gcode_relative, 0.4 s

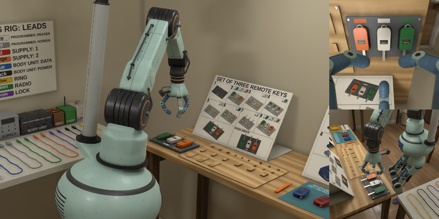R 366 443 128, 0 0 -100, 21 98 0, 49, tips 0 -32 133, 28 16 133, -28 16 133. Base. Camera -509 -1327 770, 40 87 -30, 91 -41 2

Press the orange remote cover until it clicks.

M2
